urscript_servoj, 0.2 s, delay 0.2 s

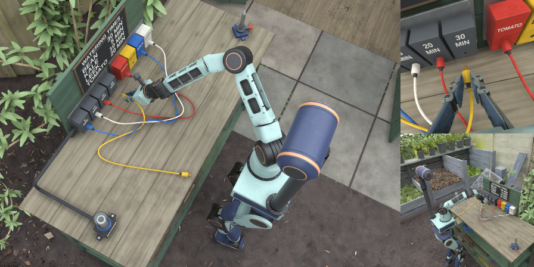R joints 40 57 48 100 67 -25 -99, 717 -44 98, 65 1 -76, 2 -100 0, 18. Torso joints 389. Base. Camera 65 707 1777, 15 -40 -90, -89 -46 6
servoj([0.6901, 0.9887, 0.8349, 1.7496, 1.1767, -0.4323, -1.7203])
rq_move(221)
set_torso([0.389])
set_base([0.000, 0.000, 0.0000])

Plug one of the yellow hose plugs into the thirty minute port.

servoj([0.6563, 1.0309, 0.8086, 1.6780, 1.1950, -0.4146, -1.7535])
rq_move(255)
set_base([0.000, 0.000, -0.0001])
